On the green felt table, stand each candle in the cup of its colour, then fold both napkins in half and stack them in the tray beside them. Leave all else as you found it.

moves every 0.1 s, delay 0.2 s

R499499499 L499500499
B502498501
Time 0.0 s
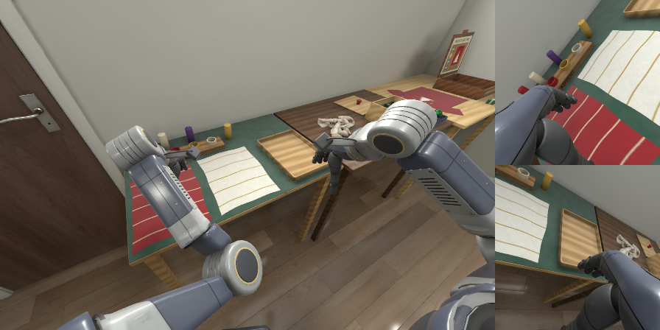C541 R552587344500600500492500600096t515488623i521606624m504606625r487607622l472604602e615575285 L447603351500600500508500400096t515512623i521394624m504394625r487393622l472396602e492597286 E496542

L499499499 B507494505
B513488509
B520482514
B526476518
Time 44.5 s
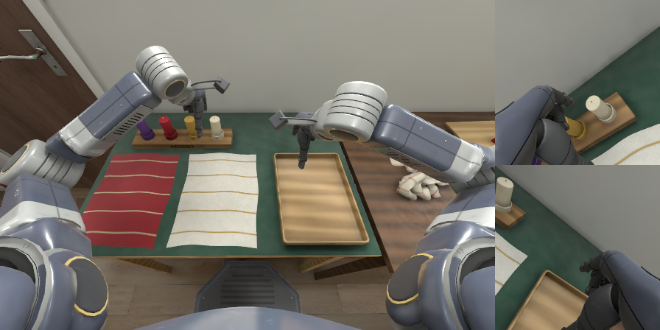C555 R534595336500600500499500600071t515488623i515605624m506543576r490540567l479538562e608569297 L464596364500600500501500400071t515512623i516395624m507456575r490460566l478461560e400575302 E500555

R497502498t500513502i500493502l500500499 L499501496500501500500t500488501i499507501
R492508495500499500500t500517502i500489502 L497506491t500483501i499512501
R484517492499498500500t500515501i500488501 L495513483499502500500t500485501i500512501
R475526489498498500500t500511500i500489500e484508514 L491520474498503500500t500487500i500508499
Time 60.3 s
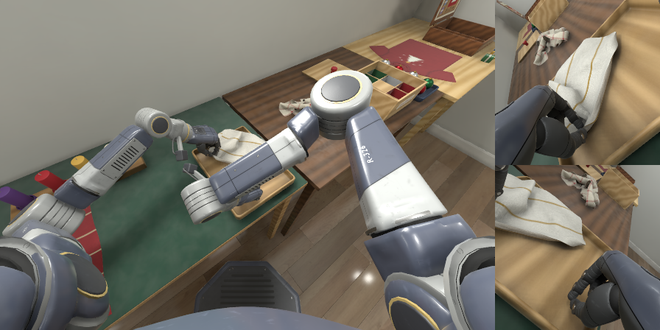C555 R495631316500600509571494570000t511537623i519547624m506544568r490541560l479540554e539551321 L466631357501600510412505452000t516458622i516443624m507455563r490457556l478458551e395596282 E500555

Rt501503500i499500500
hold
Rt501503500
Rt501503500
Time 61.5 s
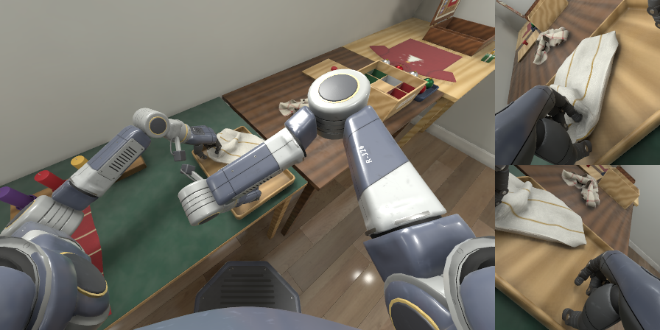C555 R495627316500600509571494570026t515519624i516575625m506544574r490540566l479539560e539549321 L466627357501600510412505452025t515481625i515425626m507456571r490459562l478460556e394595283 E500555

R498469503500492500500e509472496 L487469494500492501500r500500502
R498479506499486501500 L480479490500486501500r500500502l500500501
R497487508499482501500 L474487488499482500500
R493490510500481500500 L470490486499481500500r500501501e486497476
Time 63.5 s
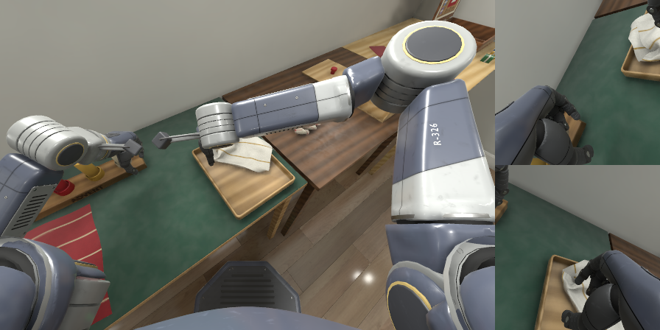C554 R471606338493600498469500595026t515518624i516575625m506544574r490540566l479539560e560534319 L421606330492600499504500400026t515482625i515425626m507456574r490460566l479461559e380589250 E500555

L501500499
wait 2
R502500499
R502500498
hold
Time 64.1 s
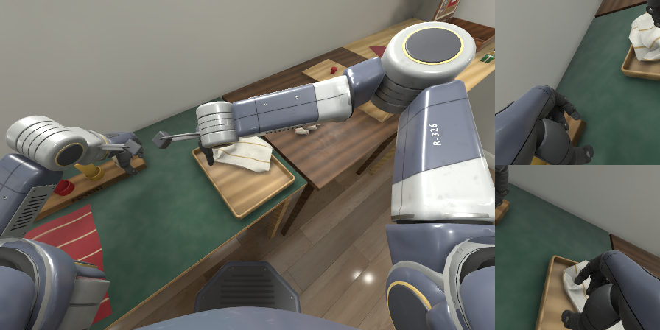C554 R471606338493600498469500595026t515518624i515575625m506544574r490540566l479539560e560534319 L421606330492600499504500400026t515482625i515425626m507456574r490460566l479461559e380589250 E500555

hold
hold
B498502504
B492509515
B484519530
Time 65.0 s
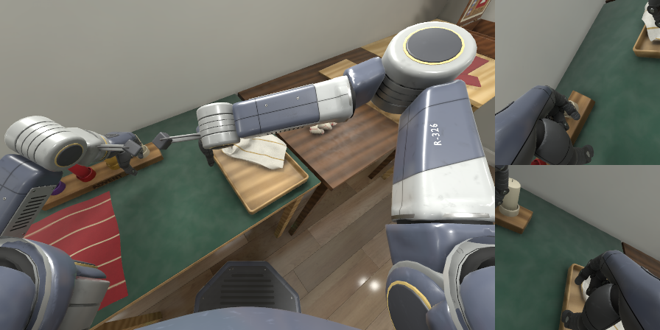C555 R471606337492600498469500595026t515518624i515575625m506544574r490540566l479539560e559534318 L420606329492600499504499400026t515482625i515425626m507456574r490460566l479461559e380589249 E500555

B462541568
B464538564
B469534557
B475528546
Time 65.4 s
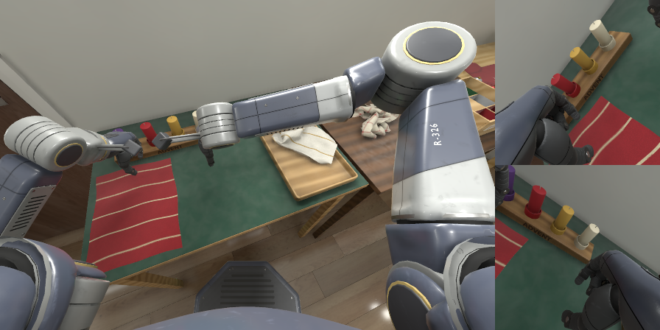C554 R471606337493600498469500595026t515518624i515575625m506544574r490540566l479539560e560534319 L421606330493600499504500400026t515482625i515425626m507456574r490460566l479461559e381589250 E500555

R503500501 B482521533
L503499501 B491511518
hold
hold
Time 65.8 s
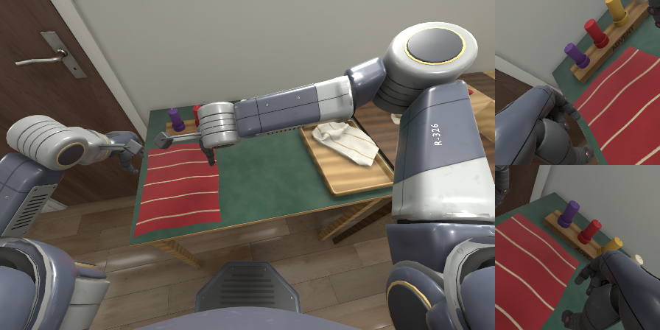C554 R472606338493600498469499595026t515518624i515575625m506544574r490540566l479539560e561535320 L422606330493600500503500400026t515482625i515425626m507456574r490460566l479461559e381589251 E500555

hold
hold
hold
hold
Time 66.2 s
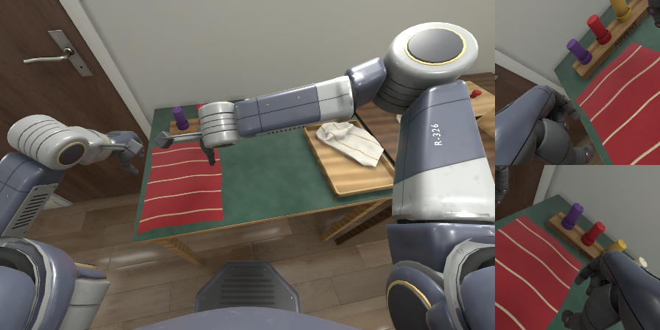C555 R471606337493600498469500595026t515518624i515575625m506544574r490540566l479539560e559534319 L421606330492600499503499400026t515482625i515425626m507456574r490460566l479461559e379589250 E500555

hold
hold
hold
hold
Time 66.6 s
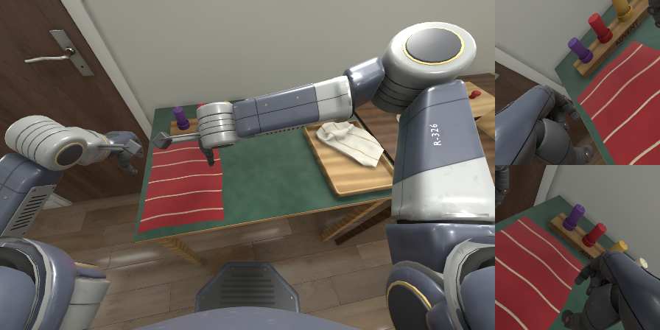C554 R471606338493600498469500595026t515518624i515575625m506544574r490540566l479539560e560534319 L421606330492600499504500400026t515482625i515425626m507456574r490460566l479461559e380589250 E500555

R500507500 L500507500
R500517501500500499500 L500517501500500499500
R500528503499500498500 L501528502499501498500
R500536505499501497500e489517505 L500536503499501498500
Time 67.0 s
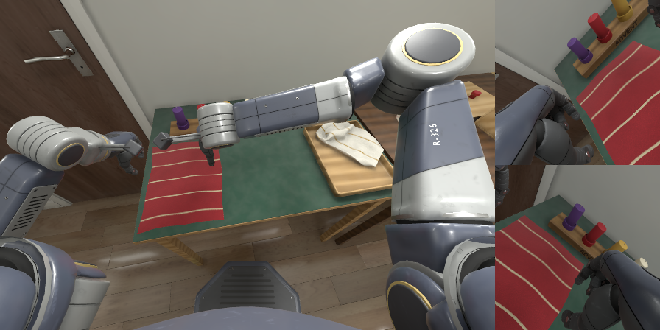C554 R471610338493600498469500595026t515518624i515575625m506544574r490540566l479539560e559537320 L421609330493600499504499400026t515482625i515425626m507456574r490460566l479461559e381592249 E500555

R500539505499501497500e488520505 L500540504498500498500
R500537504499501497500e487521504 L500538503498500497500
R500530503499501496500e489517503 L500529501499501497500
R500520501499501497500e489510501 L500520500499501497500
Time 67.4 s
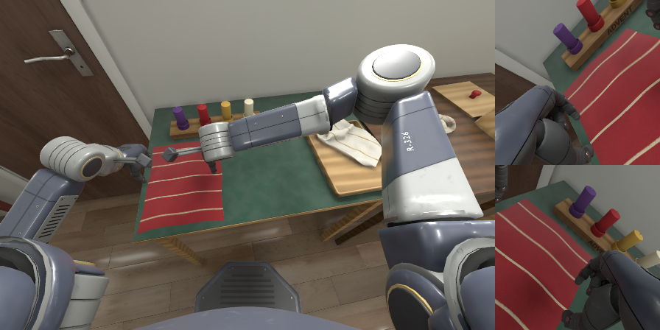C554 R471624340498600496470503595026t515518624i515575625m506544574r490540566l479539560e554546322 L421625332496600496503496400026t515482625i515425626m507456574r490460566l479461559e387600243 E500555

R501509500500500498500e493504500 L500509500
R501502499e498502500 L501502499
L501499499500500500500
L501499499
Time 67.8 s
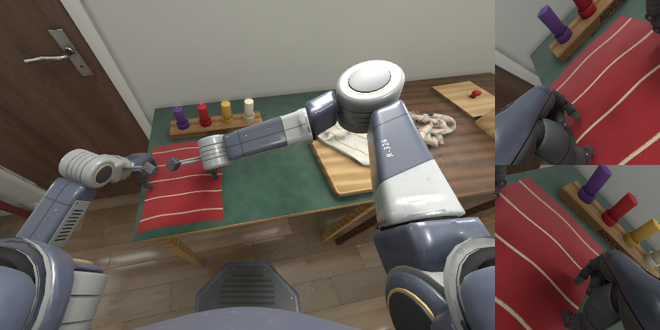C554 R471632341502600495471505595026t515518624i515575625m506544574r490540566l479539560e551548322 L421632332500600495502495400026t515482625i515425626m507456574r490460566l479461559e389602241 E500555

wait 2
R500499500
L501498499
hold
R501499499
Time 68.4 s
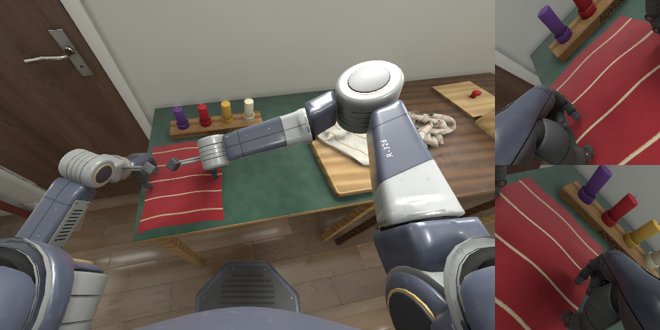C554 R471632341502600495471505595026t515518624i515575625m506544574r490540566l479539560e550548322 L420632332500600495502495400026t515482625i515425626m507456574r490460566l479461559e388602241 E500555

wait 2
R501502500 L501503500
R501505500 L501506499
R501506499500500501500 L500506499
R501505498 L500505498
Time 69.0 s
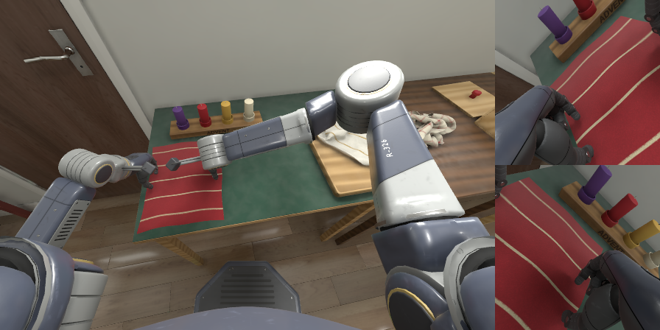C554 R471632341502600495471505595026t515518624i515575625m506544574r490540566l479539560e550549322 L421632332500600495502495400026t515482625i515425626m507456574r490460566l479461559e389603240 E500555

R502503494 L501503494
R503501489 L502502489
R503501487 L502502487e501498490
R503501487i500496500 L503502487i501505499
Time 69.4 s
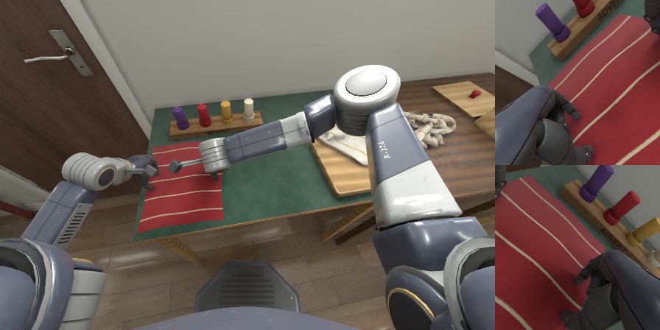C554 R471634339501600496471504595028t515518624i515579625m506544574r490540566l479539560e551550322 L421634331500600496502496400029t515482625i514420626m507456574r490460566l479461559e390604238 E500555

R502501491i500495500 L502502490i501508499
Li501509499
Ri500494500 Li501508500
Ri500494500 Li501508500
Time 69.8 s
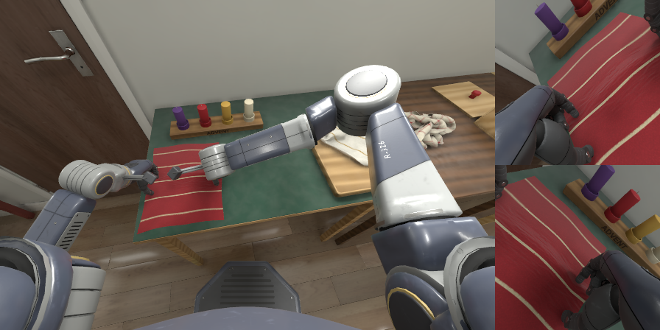C554 R471634336501600496471504595028t515518624i515578625m506544574r490540566l479539560e551550323 L421634328500600496502496400028t515482625i515421625m507456574r490460566l479461559e390604235 E500555

Rt500504500 Lt500496500i501502500
R502502497t500505500i500494500 Lt500495500i501500500
Ri500494500 Li500499500
Rt500504500i500498500 L501502498t500496500
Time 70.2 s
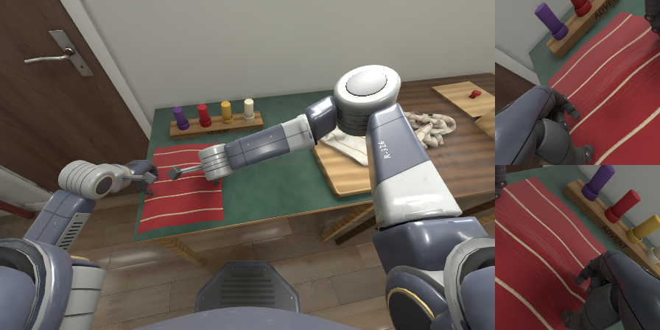C554 R471634336501600496471504595024t515521624i514577626m506544574r490540566l479539560e551550322 L421634328500600496502496400025t515479625i515422625m507456574r490460566l479461559e390604235 E500555

Rt500504500i501498499 Lt500496500
Rt500504500 Lt500496500
R501503498500501500500t500504500i501498500 L501503498500500500500t500496500
Rt500504500i501500500 Lt500496500
R501502497500500500500t500504500 L501502498500500500500t500496500
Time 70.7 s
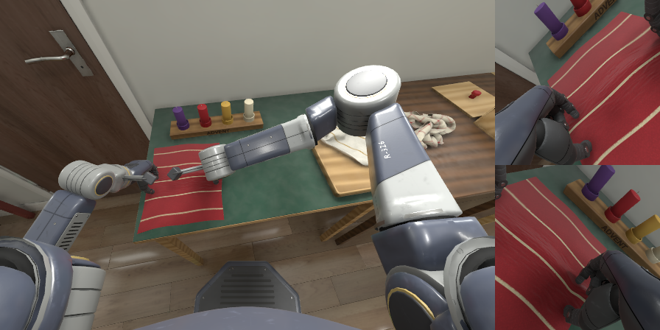C554 R471634336500600496471504596019t515527624i515577625m506544574r490540566l479539560e551550323 L421634327500600497502497400020t515474625i514421625m507456574r490460566l479461559e391604234 E500555

Rt500504500 Lt500496500
R501502498501500500500t500503500 L501502499500500500500t500496500
Rt500503500 Lt500496500
R501502498501500500500t500503500 L500502498501500500500t500496500
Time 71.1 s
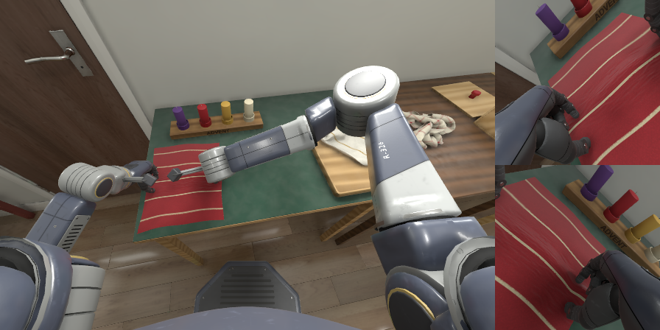C554 R471634336500600497471503596015t515531624i515578625m506544574r490540566l479539560e550550323 L421634327500600498502498400016t516469625i514421625m507456574r490460566l479461559e391604233 E500555

Rt500504500 Lt500496500
R501502498501500500500 L501502499501501500500t499496500
Rt500504500i499500500 Lt499495500
Rt500505500
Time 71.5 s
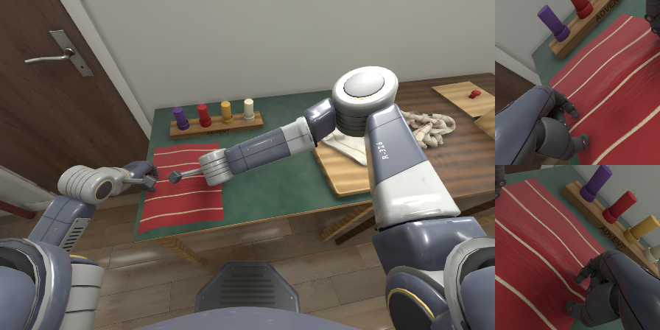C554 R471634336500600500471500596013t515533625i516579625m506544574r490540566l479539560e550550323 L421634328500600500501500400012t515466625i515421626m507456574r490460566l479461559e392605232 E500555

Lt500494499
Rt500506499 Lt500492499
Rt501508497i501492499
R501502501t502515494i502485498m500500497r500500497l500500497 L500502500t500490499
R501501502t503522491i502479496l501500497 L500501500
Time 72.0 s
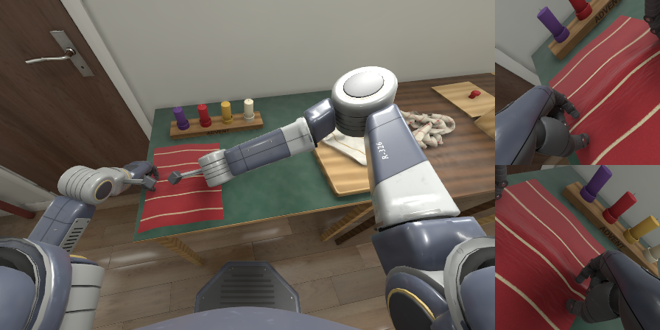C554 R471634336500600500471500596011t514535625i515579625m506544574r490540566l479539560e550550323 L421634328500600500501500400010t515464626i515421626m507456574r490460566l479461559e392605232 E500555

Rt502516494m500500497r500500497 Lt500490498
Rm500500497r500500497l501501497 Lt501493497i501504499
Rt501509497i501491498m500500497 Lt501485495i501514498m500500498r500500498l500500498
R501500499t501510497i501490498m500500497r500500497 Lt502480492i502521496m500500497r500500497
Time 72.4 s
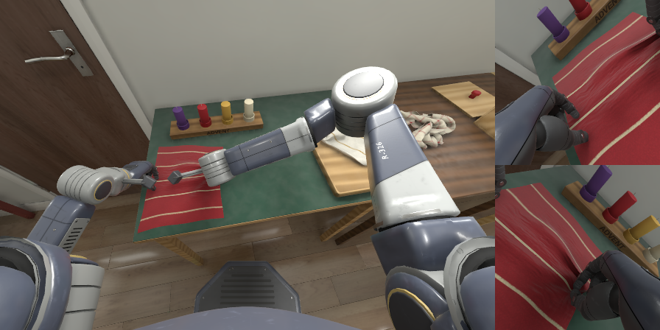C554 R471634336500600500471500596000t516550620i516564623m506544570r490540562l479539557e550550323 L421634327500600500501500400004t515458626i515422625m507456574r490460566l479461559e392605232 E500555

Rt501511496m500500497r500501497l500500498 Lt502482493i502519496m500500497l501500497
Rt501512496i502489497m500500497l500500498 Lt501488495m500500497r500500497
Rt501512495i502489496m500500497r500501498l500500498 Lm500500497r500500497l501499498
Rt501512495m500500497r500501498l500501498 Lt501488495i501511497m500500497r500500497l500500498
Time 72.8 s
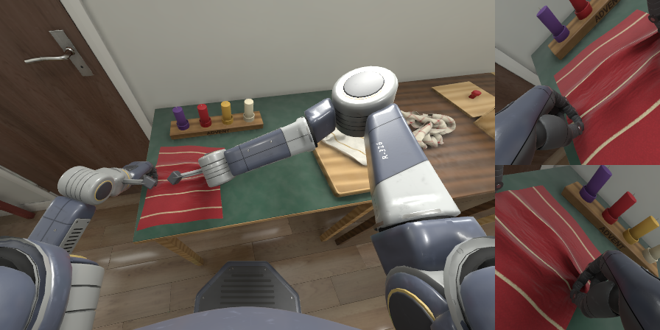C554 R471634336500600500471500596000t516552621i516562624m506544566r490541559l479540554e550550323 L421634327500600500501500400000t516445621i516435624m507456572r490460563l479461557e392605231 E500555

Rm500501498 Lt499508503i499497502m500501504r500500504l500500504
Rr500501499 Li499499502
Rt501511495i501488496m500501499r499501499l500501499 Li499501501
R501499499 L500499499i500503501l500500501
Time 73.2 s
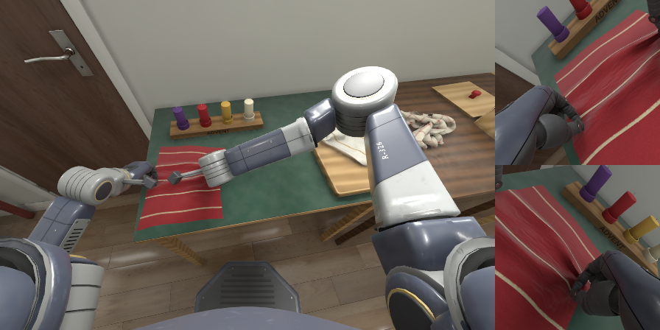C554 R472634336500600500471500596000t516553621i516562624m506544563r490542557l478541551e550550323 L421634327500600500501500400000t516448623i516434625m507456572r490460563l479461557e392605231 E500555

R501494500r500501499 L500494500i500505500
R501488500e501490499 L501489500i501506500
R500485499r500501500 L502486499i501506500
R499486498 L503487499i501506500
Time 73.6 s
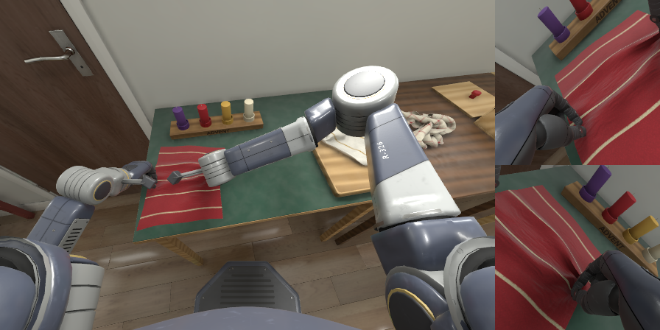C554 R472633336500600500471500596000t516553621i515563624m506545563r490543556l478542551e551548322 L421633327500600500501500400000t515453624i515438626m507456574r490460566l479461560e391604232 E500555

Rt499494503i500501502m500498511r500497510l501497509 L502491499i501507500
R501498499r500497510 L501497499i501507500
Rt499492503i500499501 Lt500500499i500505499
Rt500494501i500495500 L501499499t500501499i500503499
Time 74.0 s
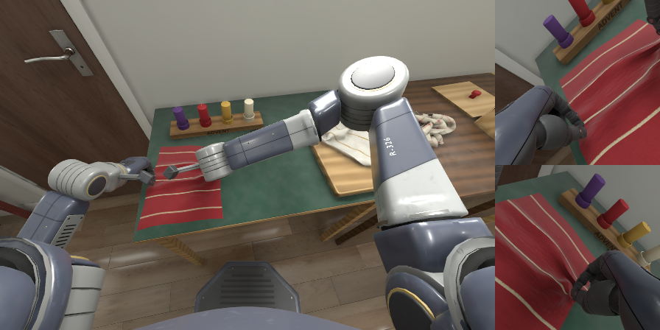C554 R471628336500600500471500596000t516550623i515564625m506543568r490541561l479539555e551546322 L422628327500600500501500400000t515455625i516443627m507456574r490460566l479461559e390603234 E500555

Ri500495500 Lt500500499i500502499
Rt500498500i500495500 Lt500495498i500503499m500500499
Ri501495500 Lm500500498r500500499l500500499
Ri501494500 Lt500495498i500501499
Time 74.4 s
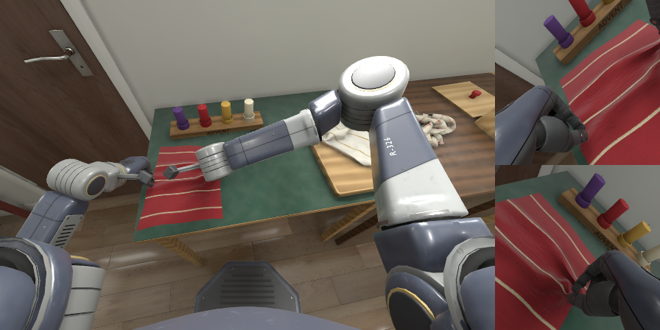C554 R471628336500600500471500596000t515543624i516559626m506543574r490540566l479539559e551546322 L422628327500600500501500400000t515460625i517448626m507456575r490460566l479461559e390603234 E500555

Ri501494500
Li500500499
Rt501510497i502490496m500500499r500500499l500500499 Lt500497499i500498500
Rt501508497i501492497m500500497r500500497l501500497 Lm500500501r500500501
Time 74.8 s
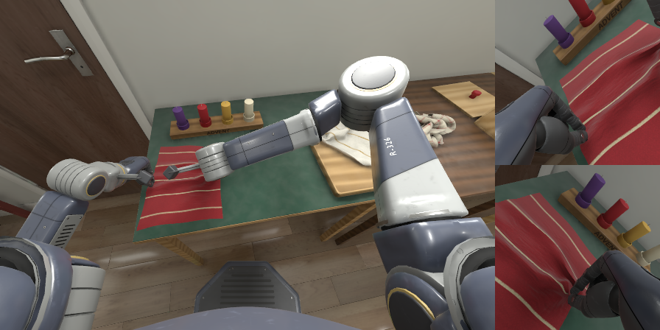C554 R471628336500600500471500596000t515542625i516554626m506543574r490540566l479539559e551546322 L422628327500600500501500400000t515460625i517449625m507456573r490460565l479461559e390603234 E500555

Rt500506498i500495498
Rm500500497r500500497l501500497 Ll500500501
Ri501495498m500500497r500501498l500501498
Rt501504498i501495498r500501498
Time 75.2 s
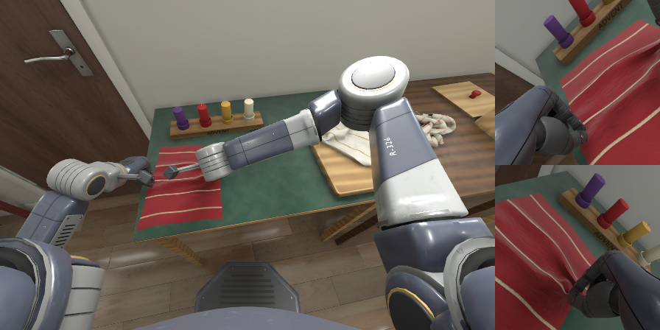C554 R471628336500600500471500596000t514543624i516554626m506543571r490540563l479539557e551546322 L422628327500600500501500400000t515460625i517449625m507457574r490460566l479461559e390603234 E500555

hold
Ri501496499
hold
hold
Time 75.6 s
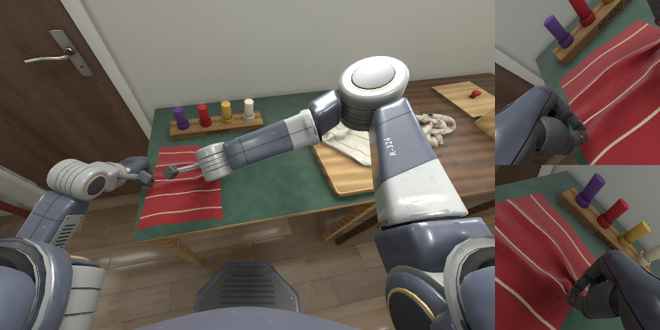C554 R471628336500600500471500596000t515543624i517554626m506543568r490541561l479540555e551546322 L422628327500600500501500400000t515460625i517449625m507457574r490460566l478461559e390603234 E500555

hold
hold
hold
Li500498500
hold
Rt500504499
hold
hold
Ri500497499
hold
Rt501503499
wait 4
R501492499t500502499i501498499 L501492499t500498499i500496500
R501483499t500493500i500507500m500500502r500500502l500500501 L501483499t500507500i499489501
R503471500t500480501i499518501m500500505l500500502 L503471500t500518500i498479502
R507464500500501500500t500476500i498522500m500500505e510477495 L506463503501501500500t500521500i498476501
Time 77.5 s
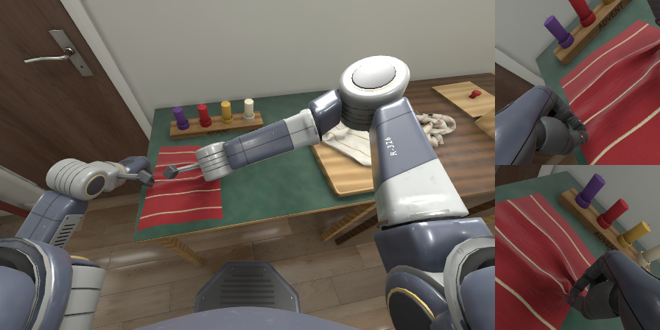C554 R471625336500600500471500596000t515541624i517555626m506543569r490541561l479540555e552544322 L422625327500600500501500400000t515462625i517447626m507457574r490460566l478461560e389602235 E500555

R517465500502506500500m500500502r500500502l500500502e512476494 L516465511502506500500t500516499i498480499m500500501
R528471501504511500500m500500502r500500502l500500502e514479493 L526472520503512500500i499488498
R534477502504513500500r500500502e519482493 L532478525504513500500i500497498
R536481503504513499500r500500502 L535481525505512500500
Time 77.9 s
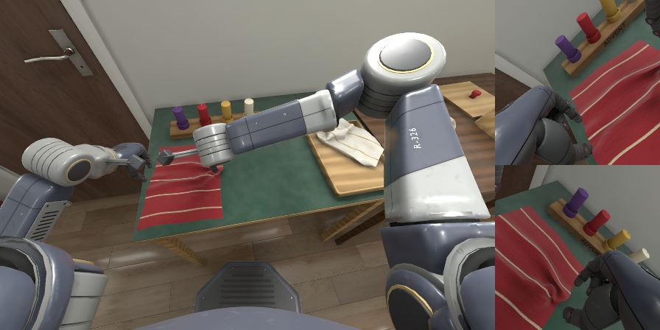C554 R478610336500600503480497598026t515518624i515576626m506543573r490541564l479540558e558535319 L428611332500600503492503400027t515482624i515423627m507457574r490460566l478461560e383594249 E500555

R535482503504513499500i500499500l500499501e521495495 L536482525505513499500
R534483502504513500500r500499501e523504497 L536482524504513499500t500499501i500501500
R531484502504512500500e521508498 L535483523504512500500i500501500
R528486502504511499500t500501501i500499500e517506498 L532485521505511500500t500499500
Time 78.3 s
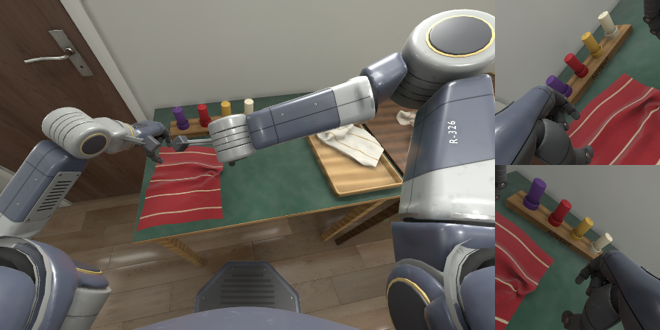C554 R493602338502600509500491600028t515517624i515576626m506543575r490541566l478539559e568532317 L443602344502600509473509404028t515483624i515424626m507457575r490460566l478461560e383589267 E500555

R522489502503509499500 L524488516504509500500
R514493500502506500500 L516491510502506500500
R507496499 L508496504
hold
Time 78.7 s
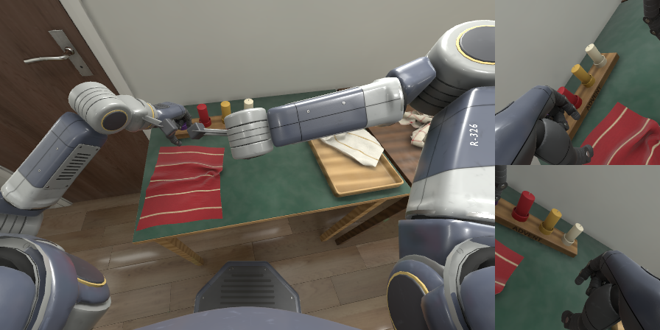C555 R502598339503599513513486598027t515518625i515576626m506543575r490540566l478539560e573532315 L453597352503599513460513409026t515482624i515425626m507457575r490460566l478461560e386585279 E500555

L500499499501500499500
hold
hold
B500500499
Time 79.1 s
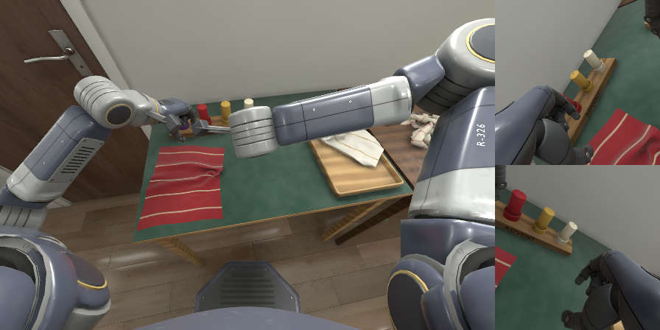C555 R504597339503599514514486598026t515518625i515576626m506543575r490540566l478539560e574532315 L455597352504599514459514410026t515482624i515425626m507457575r490460566l478461560e386585279 E500555

B503496492
B508489480
B514481465
B519474452
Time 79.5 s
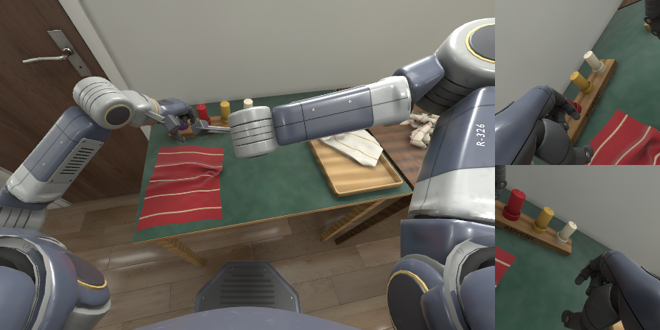C554 R504597340504599514513486598026t515518625i515576626m506543575r490540566l478539560e577532316 L455597353505599514459515410026t515482624i515425626m507457575r490460566l478461560e389585282 E500555

B522468442
B524463435
R500499497500500500500 B526461430
B526461428
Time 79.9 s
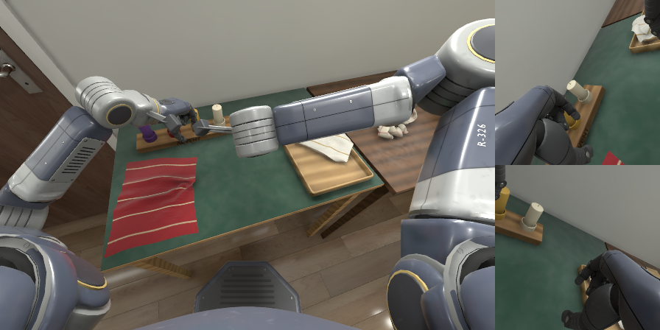C555 R504597340504599513514486598026t515518625i515576626m506543575r490540566l478539560e575532315 L455597352504599513459514410026t515482624i515425626m507457575r490460566l478461560e387585279 E500555

R500499499 B525462430
B523465435
B521469444
B517475454
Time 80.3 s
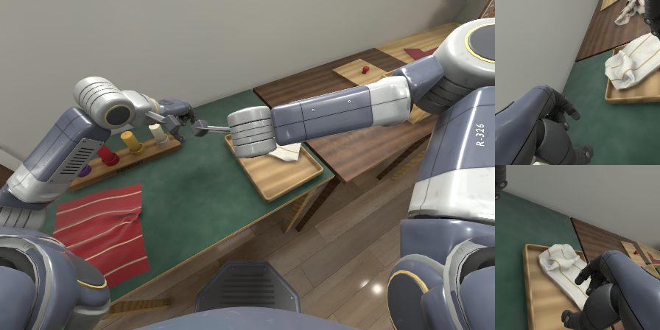C555 R503597339504599513514487598026t515518625i515576626m506543575r490540566l478539560e573532315 L455597352504599513459514410026t515482624i515425626m507457575r490460566l478461560e386585278 E500555

B513482467
B507490481
hold
hold
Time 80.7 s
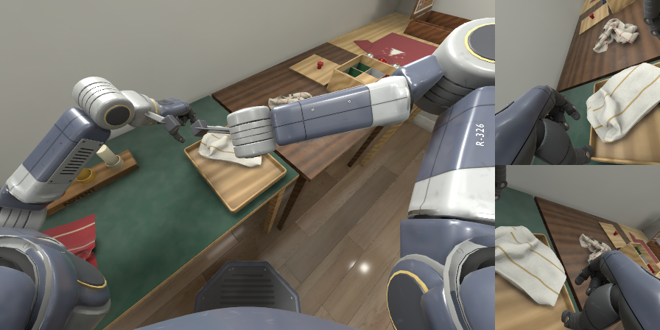C555 R503597339503599513514487598026t515518625i515576626m506543575r490540566l478539560e572532315 L454597352504599513459514410026t515482624i515425626m507457575r490460566l478461560e385585278 E500555

hold
hold
hold
hold
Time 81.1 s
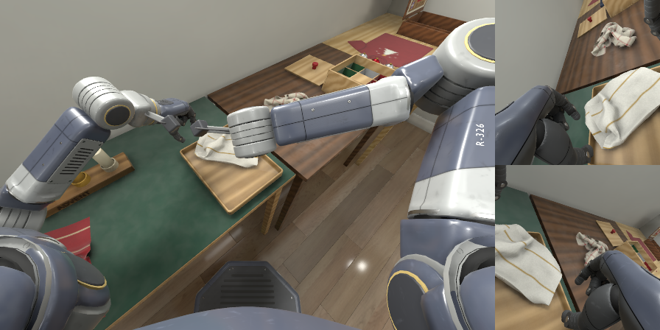C554 R503597339504599513514486598026t515518625i515576626m506543575r490540566l478539560e574532316 L455597352504599514460514410026t515482624i515425626m507457575r490460566l478461560e387585279 E500555

hold
hold
hold
hold
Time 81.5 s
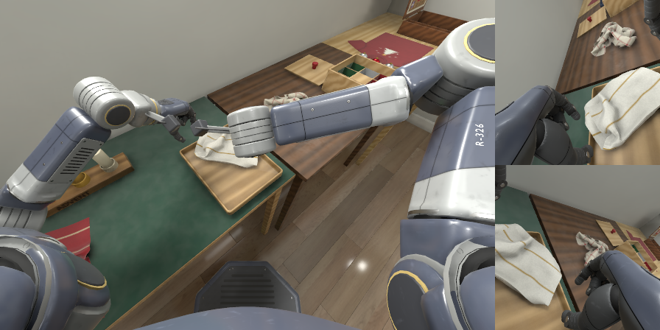C555 R503597339504599513514486598026t515518625i515576626m506543575r490540566l478539560e573532315 L455597352504599514459514410026t515482624i515425626m507457575r490460566l478461560e386585279 E500555

R500507502500500501500t500501500i500499500 L502507501499501500500
R498515504499499502500 L504515502499502499500
R496526508498499502500 L505526504498503499500
R496534511498499503500e499520506 L506534505496504499500
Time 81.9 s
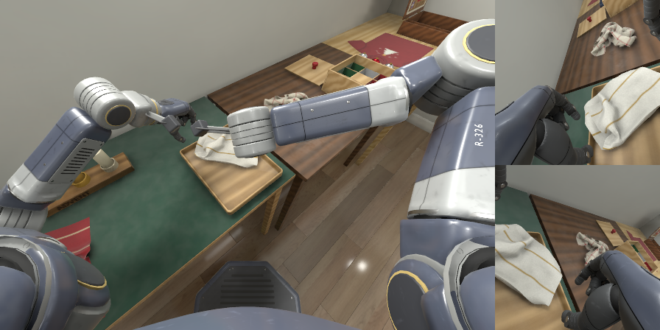C554 R503601341502599513513487598025t515519625i515575626m506543575r490540566l478539560e574535316 L455600353505599512458513410026t515482624i515425626m507457575r490460566l478461560e387587279 E500555

R495537511498498505500e501523505 L506539505495504498500
R496537510498498505500e503524504 L506539505495505498500
R497537508498497506500e504525502 L505537504495506498500
R498534506497497506500e509524500 L504534503494507497500
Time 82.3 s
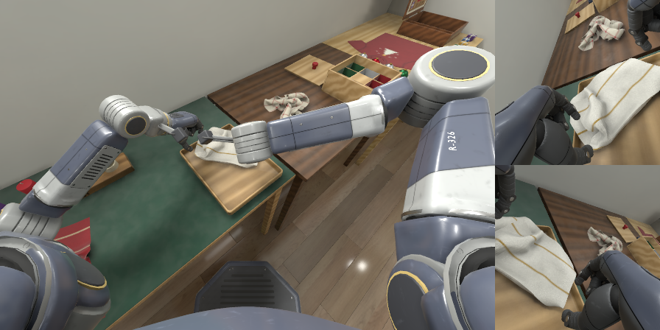C555 R500615345497600509512491599025t515519625i515575626m506543575r490540566l478539560e574545318 L458615355508600506454509412026t515482624i515425626m507457575r490460566l478461560e390595277 E500555

R499526504497498505500e509520499 L503526502495506497500
R500518501498499504500e506513499 L501517501497504498500
R501509500 L500507500
L500501499
